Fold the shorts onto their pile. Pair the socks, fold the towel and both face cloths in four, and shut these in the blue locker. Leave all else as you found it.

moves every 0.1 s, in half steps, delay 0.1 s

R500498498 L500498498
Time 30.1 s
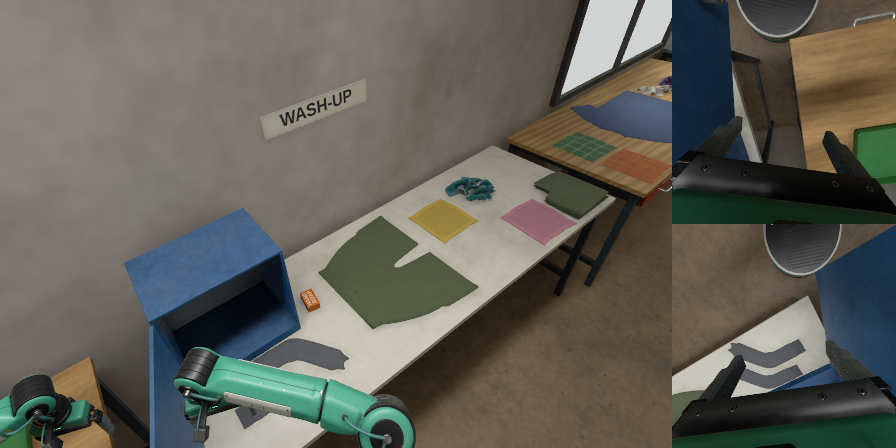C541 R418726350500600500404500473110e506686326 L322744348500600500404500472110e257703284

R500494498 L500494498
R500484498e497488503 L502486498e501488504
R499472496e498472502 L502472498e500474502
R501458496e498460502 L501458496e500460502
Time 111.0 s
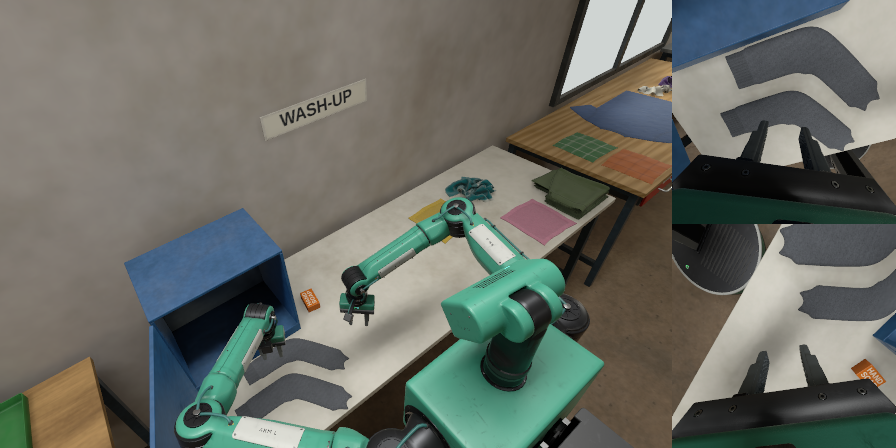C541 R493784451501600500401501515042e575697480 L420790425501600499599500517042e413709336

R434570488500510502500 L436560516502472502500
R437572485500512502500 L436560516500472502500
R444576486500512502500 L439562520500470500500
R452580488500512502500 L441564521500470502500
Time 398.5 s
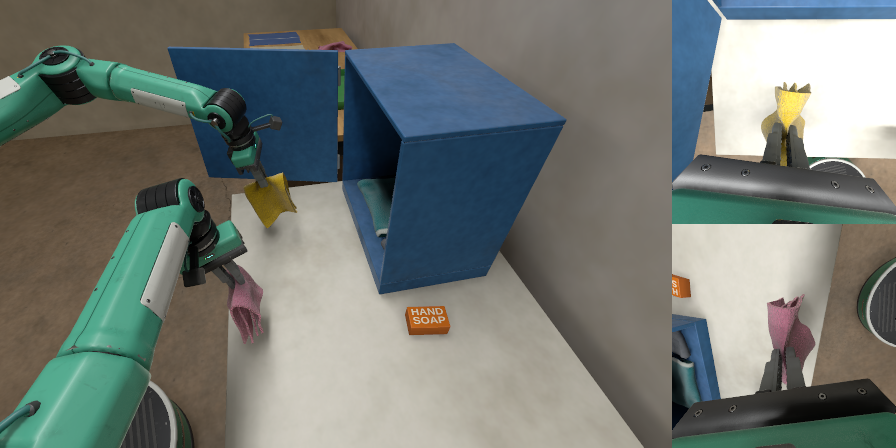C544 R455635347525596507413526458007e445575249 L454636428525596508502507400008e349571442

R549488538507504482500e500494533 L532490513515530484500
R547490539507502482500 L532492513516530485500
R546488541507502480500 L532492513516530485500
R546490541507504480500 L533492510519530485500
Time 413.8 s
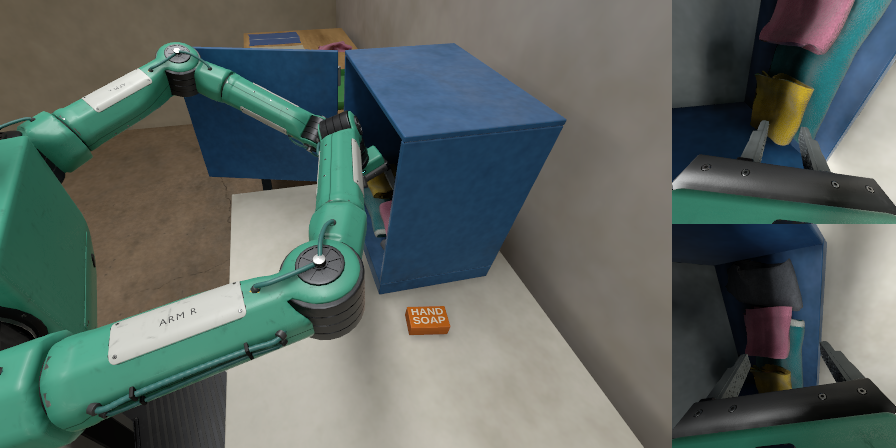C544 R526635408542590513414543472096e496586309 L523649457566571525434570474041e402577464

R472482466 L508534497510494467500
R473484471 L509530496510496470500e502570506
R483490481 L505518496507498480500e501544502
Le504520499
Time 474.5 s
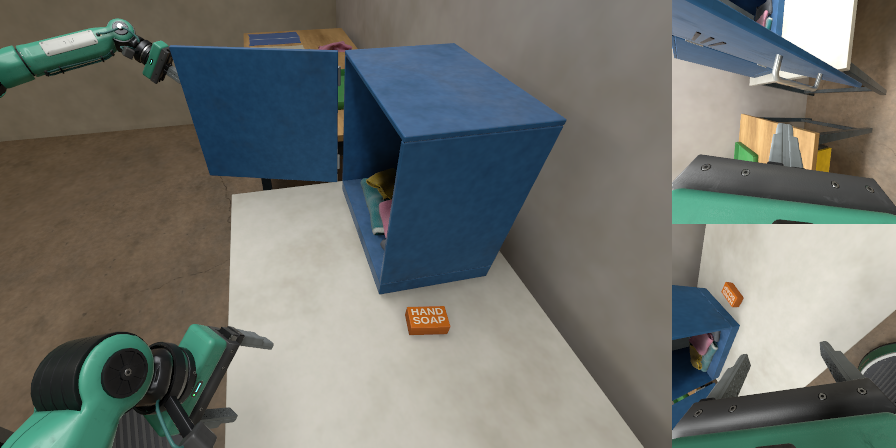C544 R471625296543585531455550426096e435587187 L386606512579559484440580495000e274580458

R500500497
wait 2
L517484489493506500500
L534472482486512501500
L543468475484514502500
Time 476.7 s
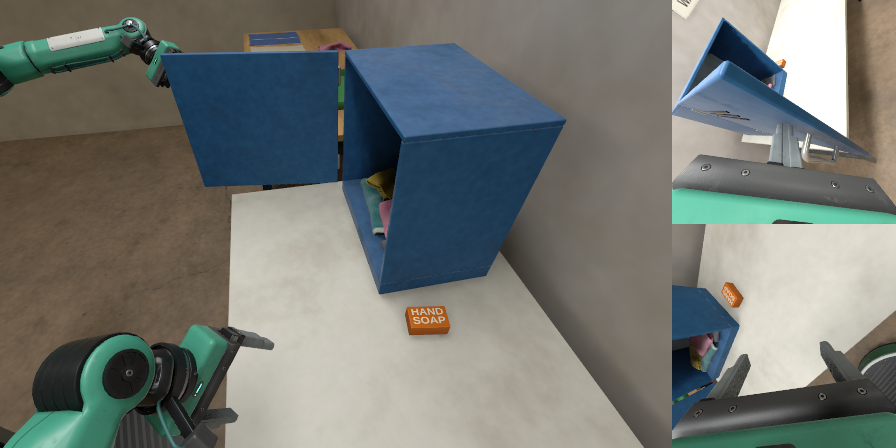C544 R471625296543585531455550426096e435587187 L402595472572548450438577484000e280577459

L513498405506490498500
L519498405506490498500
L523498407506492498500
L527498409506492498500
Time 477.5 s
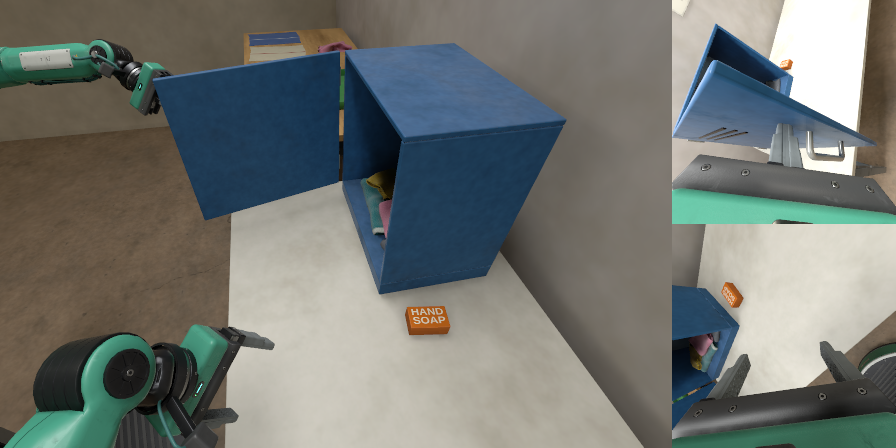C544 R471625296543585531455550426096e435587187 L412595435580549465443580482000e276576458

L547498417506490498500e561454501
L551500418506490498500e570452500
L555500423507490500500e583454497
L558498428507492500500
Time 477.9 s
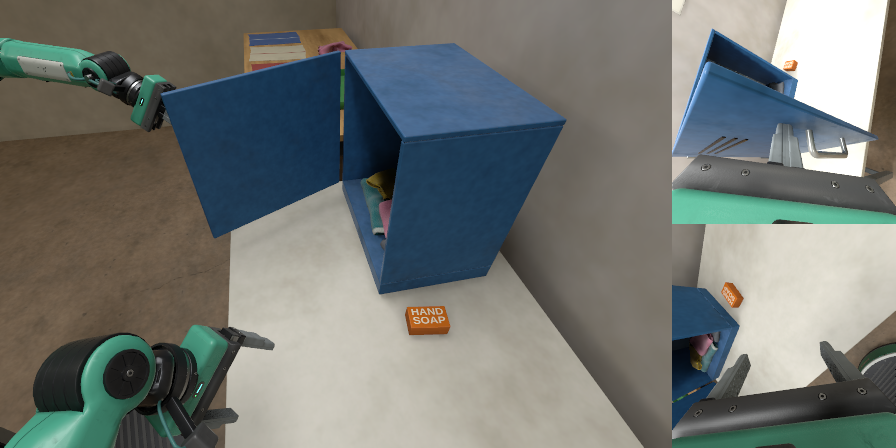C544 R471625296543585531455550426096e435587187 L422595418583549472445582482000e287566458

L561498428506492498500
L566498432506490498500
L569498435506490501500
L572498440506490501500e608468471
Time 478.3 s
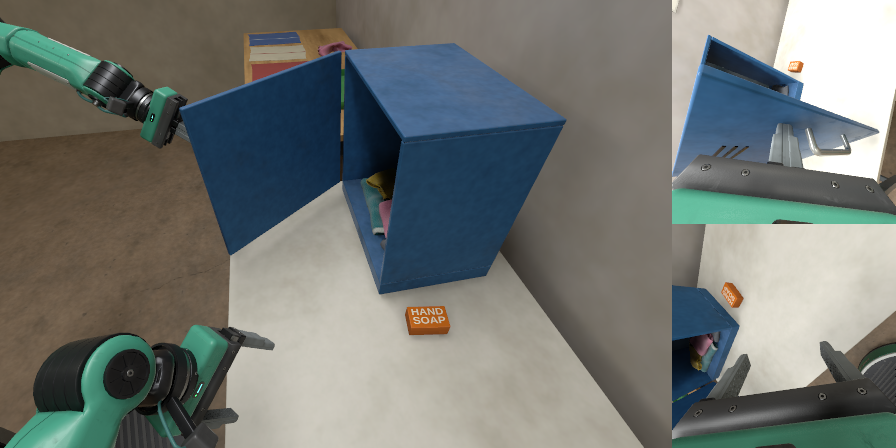C544 R471625296543585531455550426096e435587187 L435595404584550480447583482000e306555455

L574498442506490498500e607474466
L576498448506490498500
L579498452507490500500
L581498458507490500500
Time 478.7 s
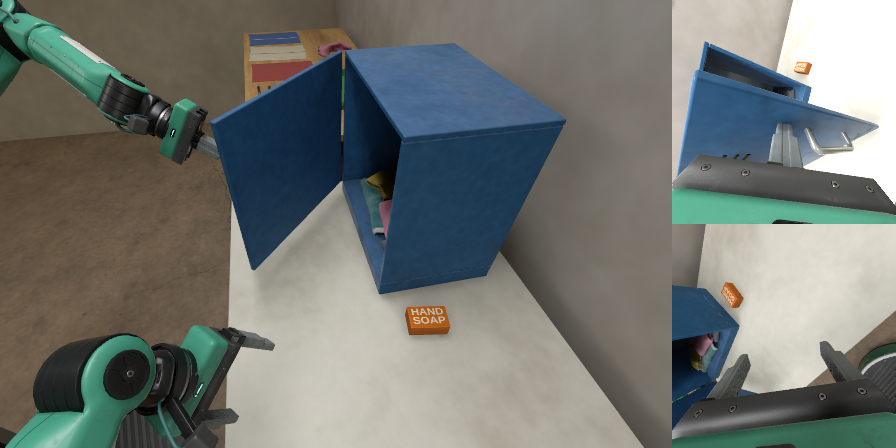C544 R471625296543585531455550426096e435587187 L451595392585551488448584482000e328550449

L584498459507490500500e597486446
L585498463506490501500e592486440
L583496467506490501500e587492439
L575496476504490499500e574500446
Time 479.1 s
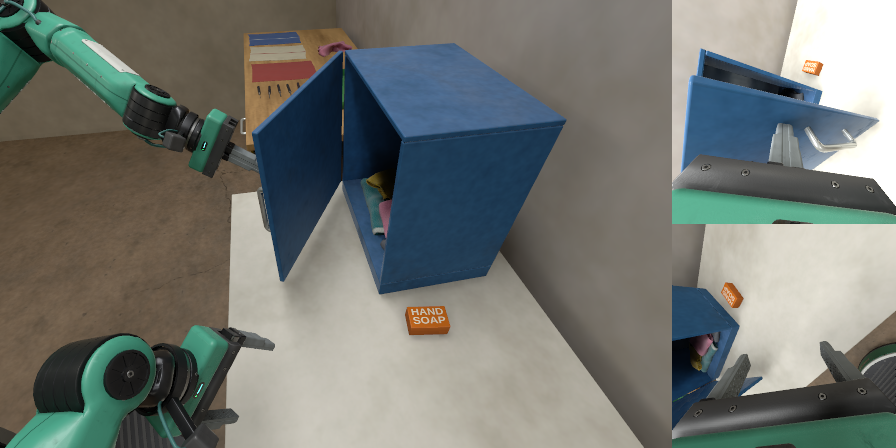C544 R471625296543585531455550426096e435587187 L469595383586552496449584483000e348547438

L564496482504492499500e562502453
L559496488504494499500e555504456
L558496491504494499500e552506456
L560496492504494499500e551508454
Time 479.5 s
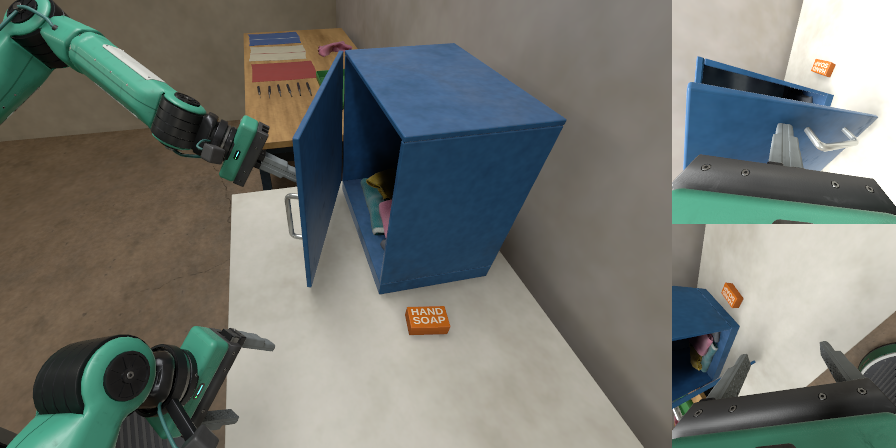C544 R471625296543585531455550426096e435587187 L484595379585552503449584482000e361546428

L560498492504494499500
L559498495504494499500
L558498496506494501500
L549496498503494500500
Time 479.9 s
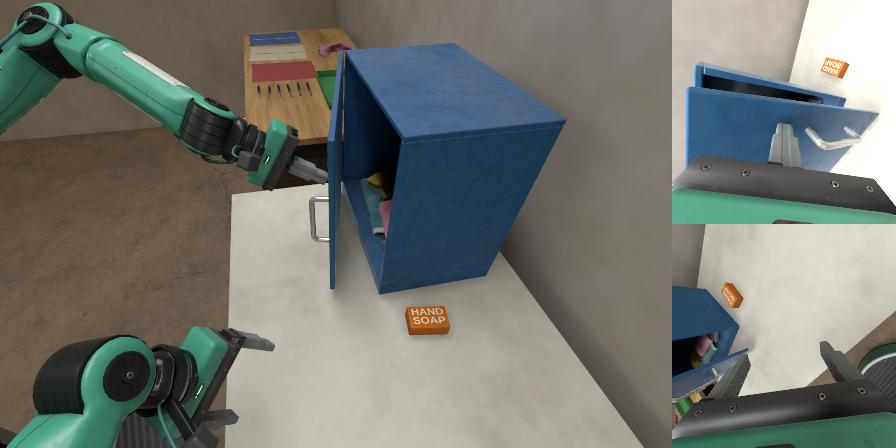C544 R471625295543585531455550426096e435587187 L497595378585552509450585483000e371548418

L540496500503494500500
L534496502
L535496503503496500500
L537496502503496500500
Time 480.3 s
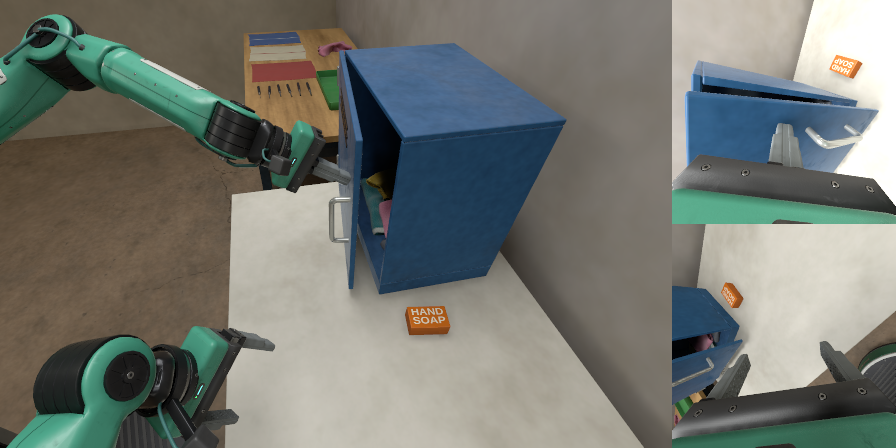C544 R471625295543585531455550426096e435587187 L507595377584553513450585483000e378551411

L532496503503496500500
L520496503502498499500
hold
hold
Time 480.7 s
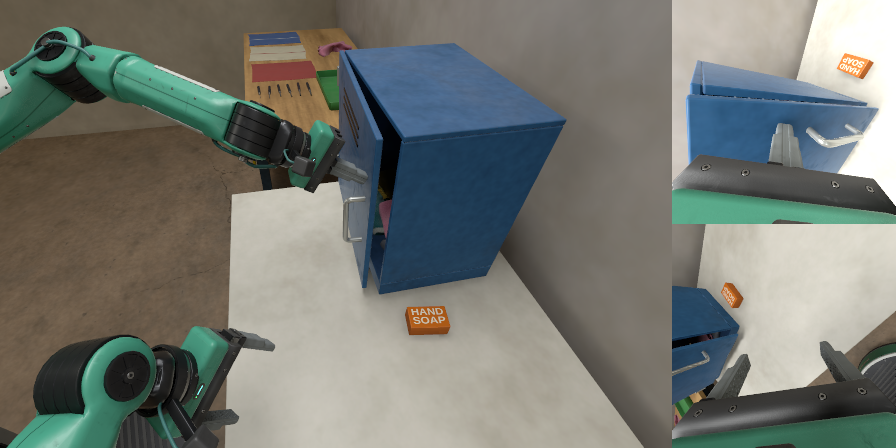C544 R471625295543585531455550426096e435587187 L514595378583553516449585483000e382554405

L496498501
hold
hold
L495498504
L494498505
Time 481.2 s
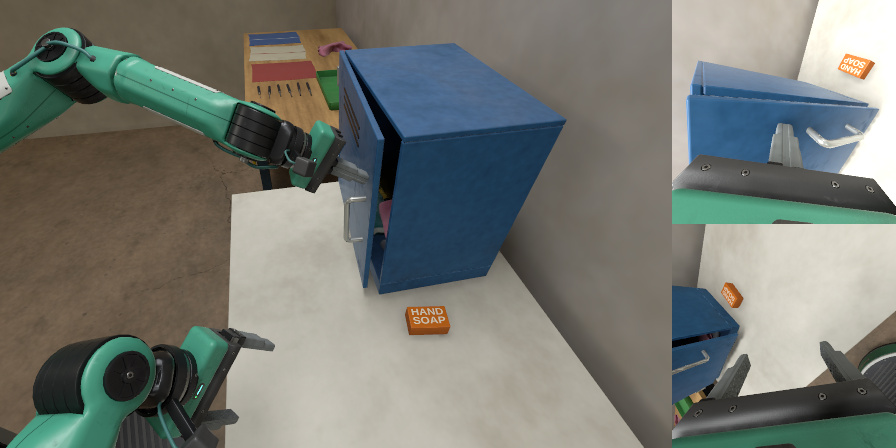C544 R471625295543585531455550426096e435587187 L514595378584553516450585483000e383554405

L494498505
hold
hold
hold
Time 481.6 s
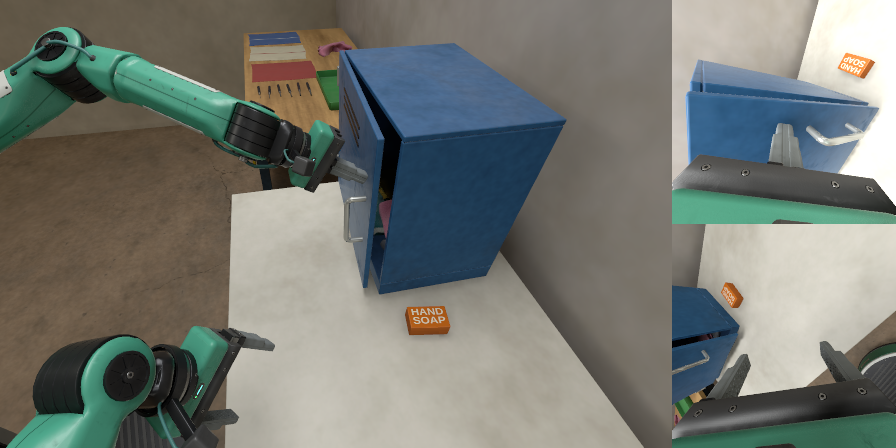C544 R471625296543585531455550426096e435587187 L513595378584553516450585483000e382554406

L507498502
L518498504
L525498506
L525498506
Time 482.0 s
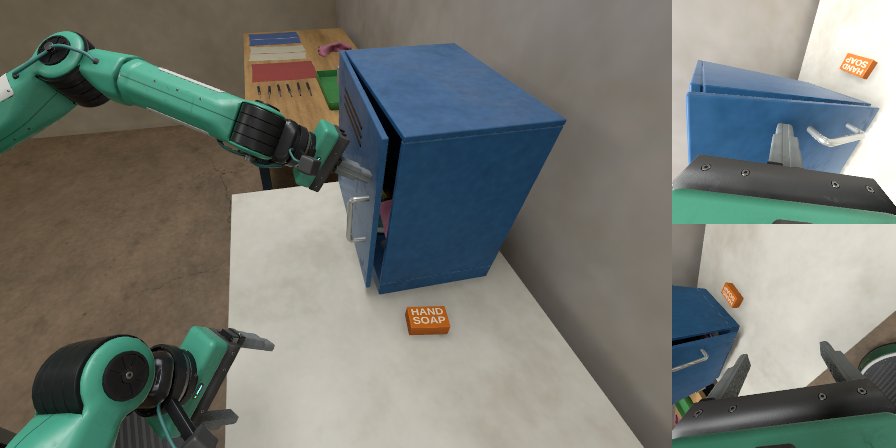C544 R471625295543585531455550426096e435587187 L516595379583553516450585483000e383555405

L518498504
L510496503
L507494502
L507496502
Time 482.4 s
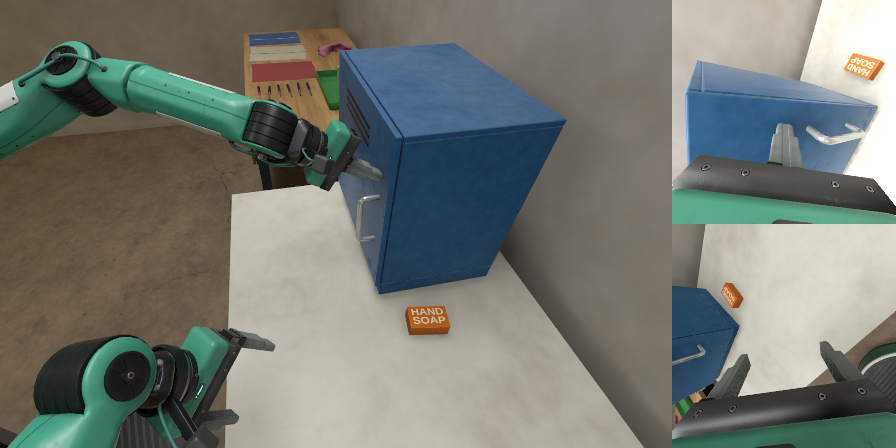C544 R471625295543585531455550426096e435587187 L520595380583553516450585483000e386558402

L508498504
L511498504
L511498504
hold
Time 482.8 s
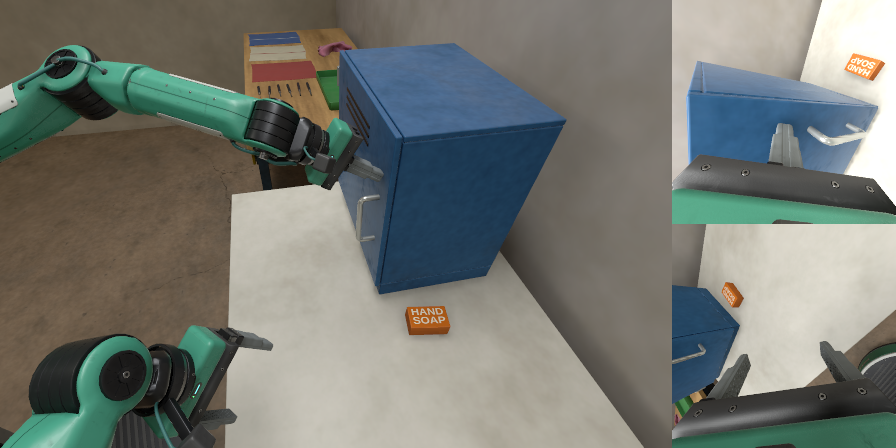C544 R470625296543585531455550426096e435587187 L521595380583553516449584483000e387559400

hold
L514498505
hold
L516498505
L519498505
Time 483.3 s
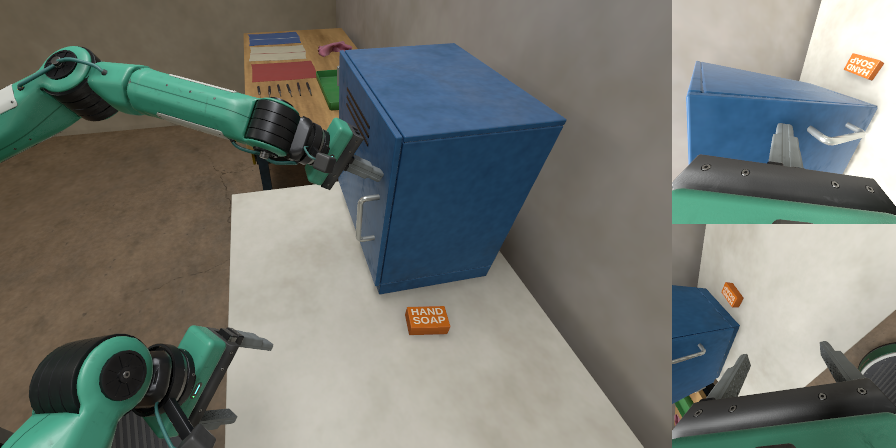C544 R470625296543585531455550426096e435587188 L521595380583554516449584483000e388560400

hold
hold
hold
L502498503
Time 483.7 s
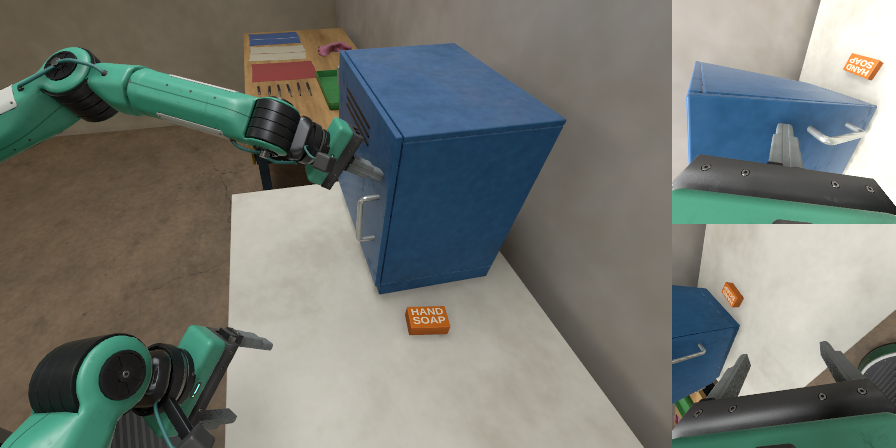C544 R470625296543585531455550426096e436587188 L521595380583554515448584483000e388560400

L487498500e487480510
L470498497
L450498493499498498519
L425496494498498504500
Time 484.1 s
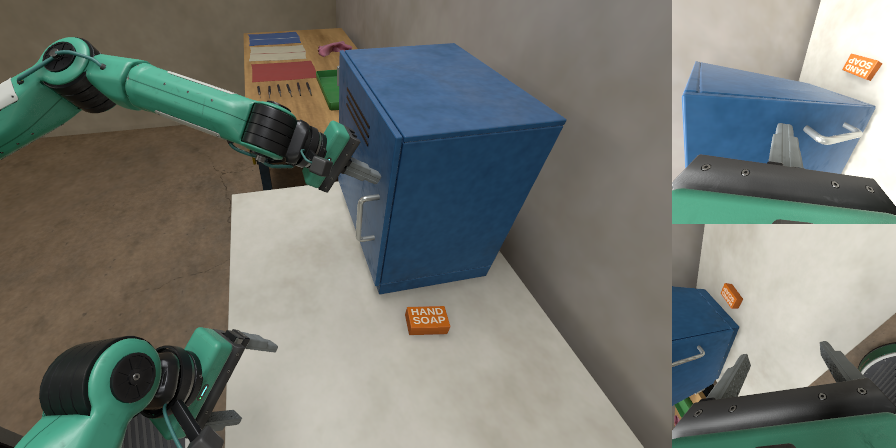C544 R472625295543585531454550426096e436587187 L518595379583553516449585483000e386556402

L407500493497496510534
L398508495497496512500
L396516496497496512519
L397520500497496512500e455468537
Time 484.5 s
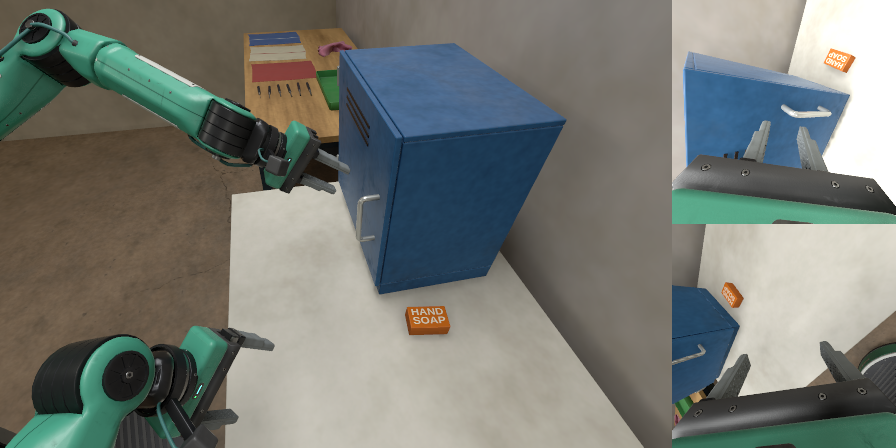C544 R471625296543585531455550426096e435587187 L500596377580558517445581480048e376548411

L398522505496494515519
L398524507496494515500
L399528509495494514519
L402532514497494512500
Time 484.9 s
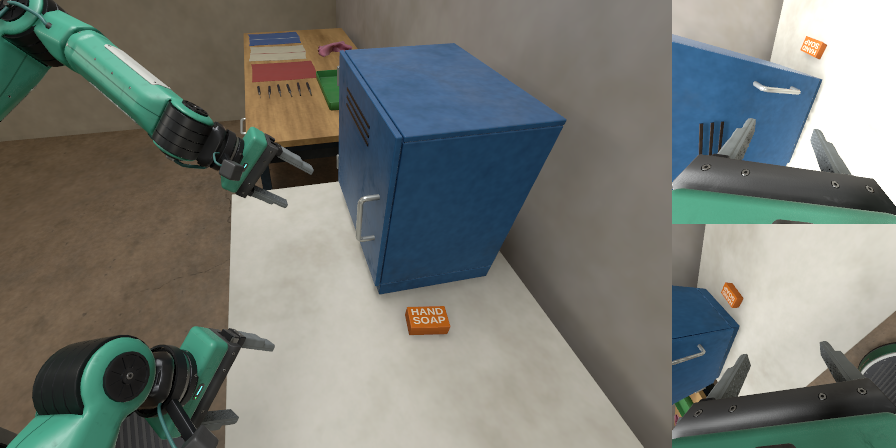C544 R471625295543585531455550426096e435587187 L479601378574565518439576476086e366542419

L409534516497496512500
L440522510497498510500
L475508504
hold
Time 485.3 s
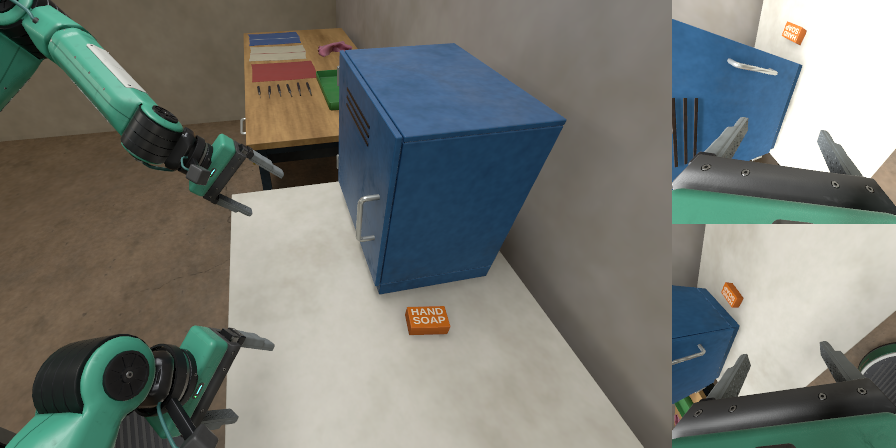C544 R471625296543585531455550426096e435587187 L464606380569570518435571473095e358541426

hold
hold
hold
hold
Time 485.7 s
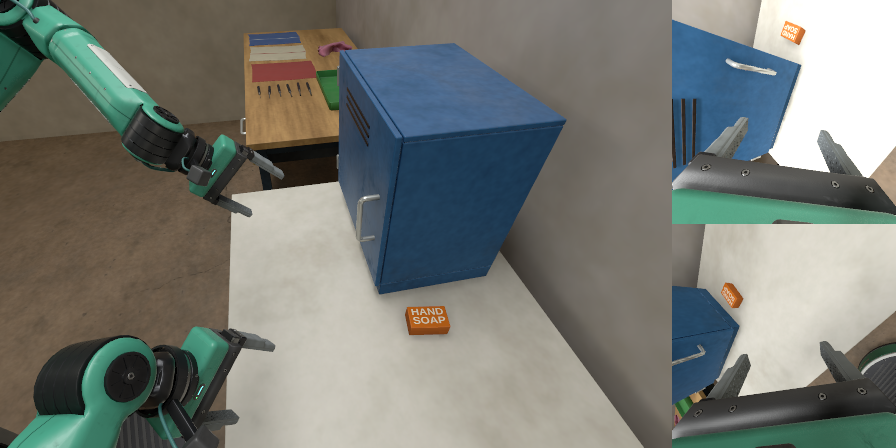C544 R471625295543585531455550426096e435587187 L465606380568571518434570473095e358541426

hold
hold
hold
hold
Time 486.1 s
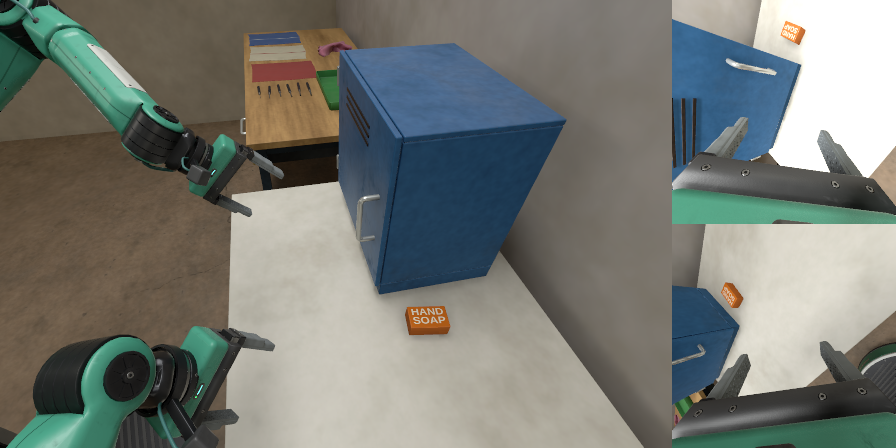C544 R471625296543585531455550426096e435587187 L465606380568571518434570473095e358541426

hold
hold
hold
hold
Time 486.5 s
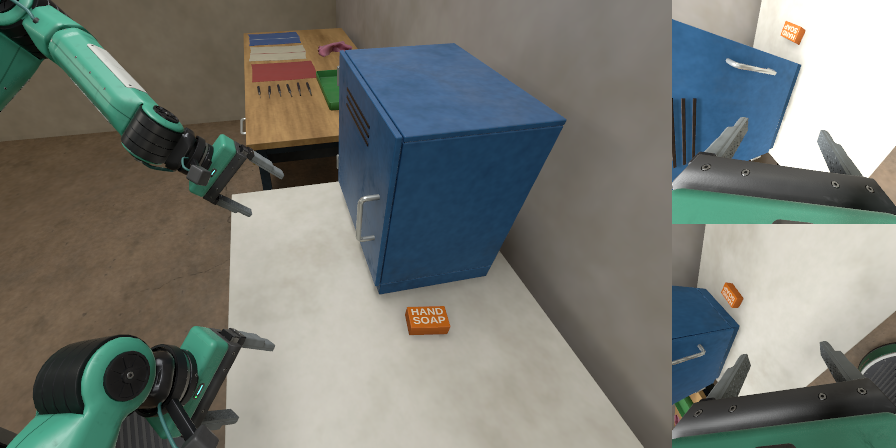C544 R471625296543585531455550426096e435587187 L465606380568571518434570473095e358541426

done
